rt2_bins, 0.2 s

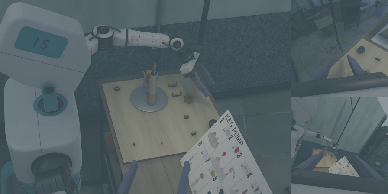R 319 -334 1322, 49 86 -13, 85 -43 31, 128. L 741 279 956, 55 -37 -75, -58 -82 -1, 65. Base. Camera 72 -948 2212, 21 68 -70, 97 -25 6

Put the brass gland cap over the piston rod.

0 128 128 128 128 128 128 0 101 141 123 131 134 103 125 128 128 128
